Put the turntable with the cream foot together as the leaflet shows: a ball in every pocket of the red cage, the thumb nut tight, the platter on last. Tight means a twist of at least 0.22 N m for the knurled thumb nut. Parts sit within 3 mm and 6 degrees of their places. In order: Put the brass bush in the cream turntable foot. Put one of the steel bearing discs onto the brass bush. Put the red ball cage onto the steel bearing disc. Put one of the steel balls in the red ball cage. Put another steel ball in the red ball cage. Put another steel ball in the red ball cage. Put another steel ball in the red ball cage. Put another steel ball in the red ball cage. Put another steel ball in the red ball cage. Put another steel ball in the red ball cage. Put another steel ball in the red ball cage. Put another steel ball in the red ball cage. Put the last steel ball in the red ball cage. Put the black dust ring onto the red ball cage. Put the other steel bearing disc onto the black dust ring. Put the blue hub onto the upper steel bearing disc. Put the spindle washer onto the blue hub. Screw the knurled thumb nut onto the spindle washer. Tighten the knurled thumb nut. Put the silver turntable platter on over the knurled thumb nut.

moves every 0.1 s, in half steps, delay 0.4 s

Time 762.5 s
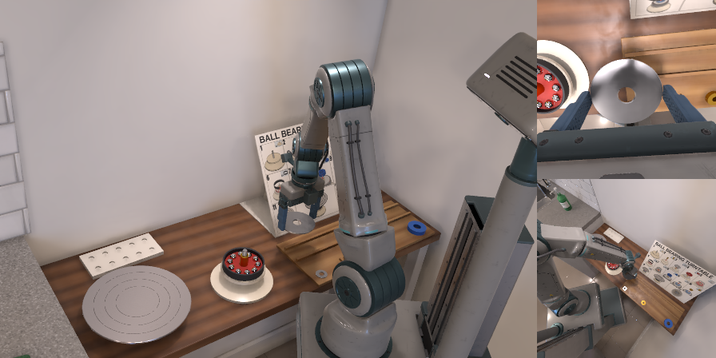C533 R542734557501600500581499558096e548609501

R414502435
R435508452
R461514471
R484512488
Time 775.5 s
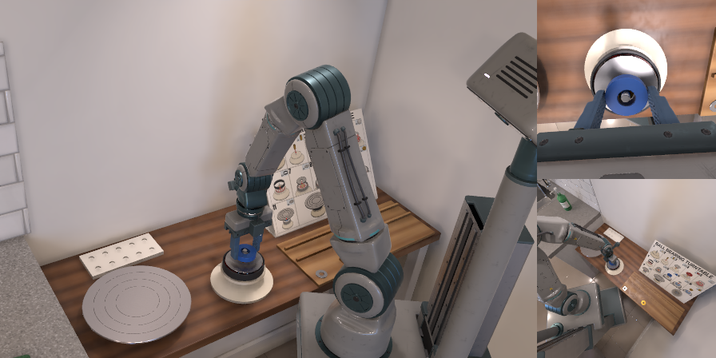C533 R511742534500600500581500559055e535610491

hold
R500504500
hold
hold
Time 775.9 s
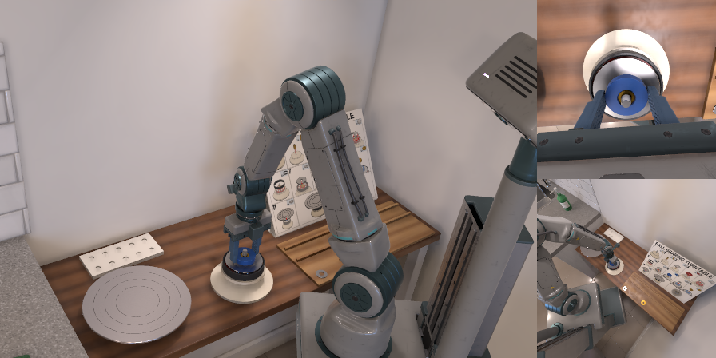C533 R511745534500600500581500559055e533611492

hold
R500500500500500500513
hold
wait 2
R500496500
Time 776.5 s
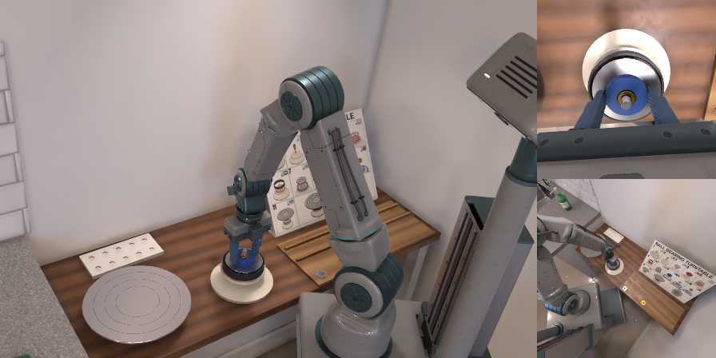C533 R511746534500600500581500559055e532612493

R500478500
R504458500
R521448504
R543454509
R572472514
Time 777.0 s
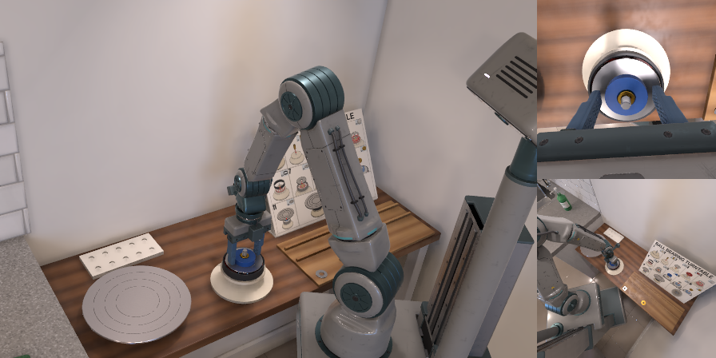C533 R511746534500600500581500558068e532612493

R595488517
R607500520
R608508522
R607516520
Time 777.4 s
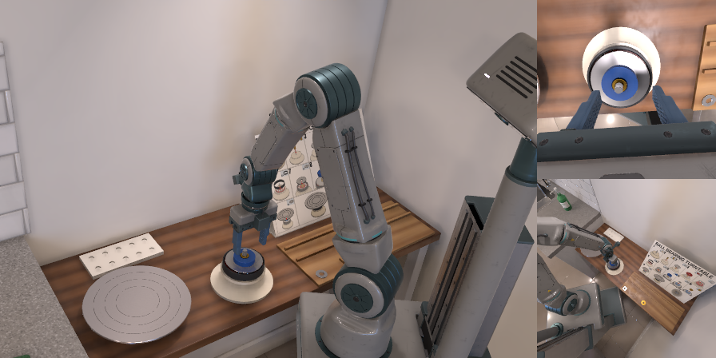C533 R515737535500600500581500559068e540607488

R606524521
R602536518501500497500
R593548518
R576566514
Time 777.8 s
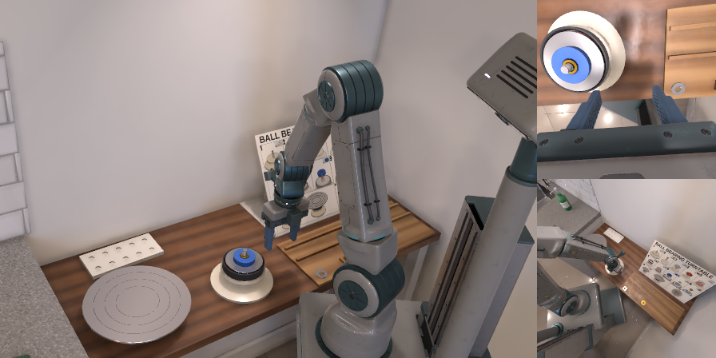C533 R538736539499600500581501559068e551605491

R558580512
R531574506
R512554503
R502528499
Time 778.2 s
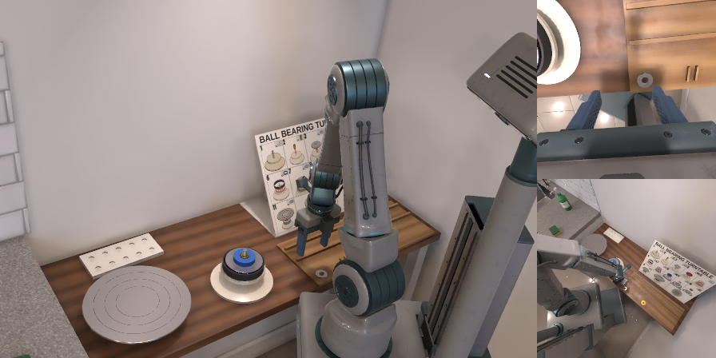C533 R556743542500600500581500559068e554607499

hold
hold
hold
R498514501500500500478
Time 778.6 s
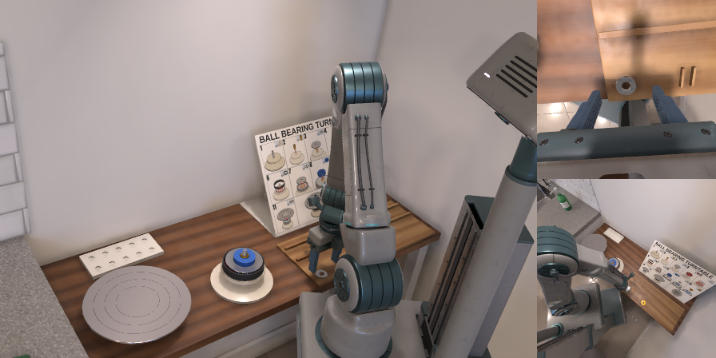C533 R564757544500600500581500559068e558615516

R498526501
R498528501
R498522501
hold
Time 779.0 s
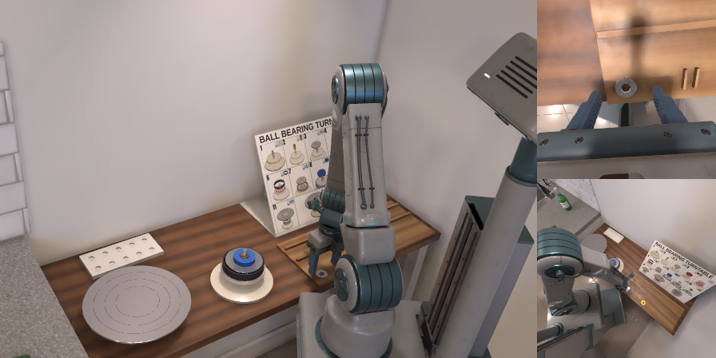C533 R564759544500600500581500559068e558616518

R500504500
hold
hold
R500502500500500500480
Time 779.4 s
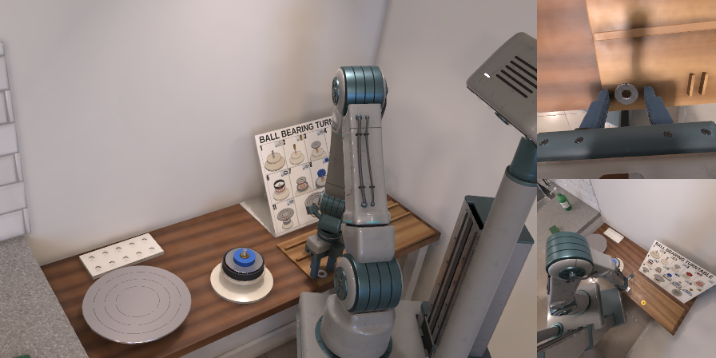C533 R564764544500600500581500559046e560619523

hold
hold
hold
R500492500
R500478500502500499494
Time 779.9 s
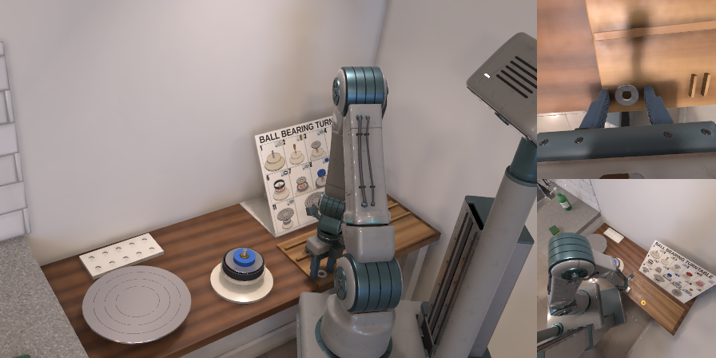C533 R563764544500600500581501559042e560619523

R496452500
R487428495
R468414492
R447416489
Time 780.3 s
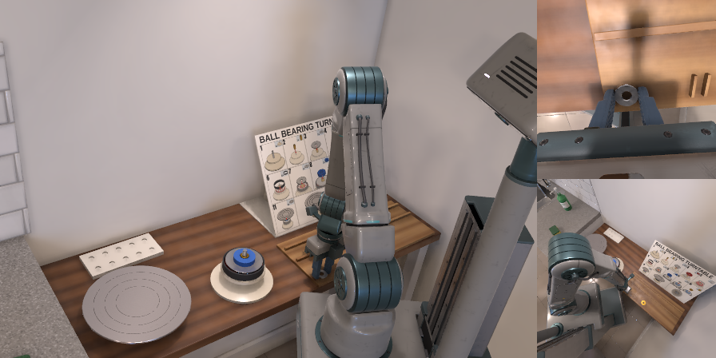C533 R564764544500600500581501559031e560619523

R428428486
R414444484498500501500
R405458483
R400468481
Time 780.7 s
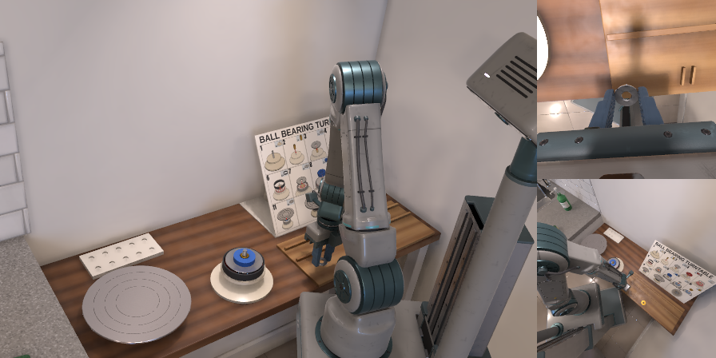C533 R561750543500600501581500559031e555611508

R395478481
R394486479
R397492480
R402496480
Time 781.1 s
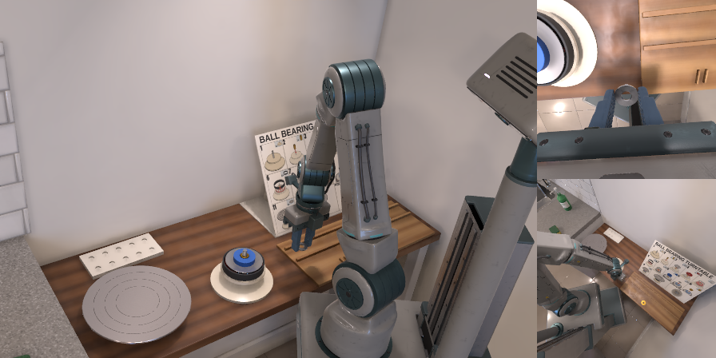C533 R544738540500600500581500559031e550605492

R421502485
R448512490
R474516496
hold
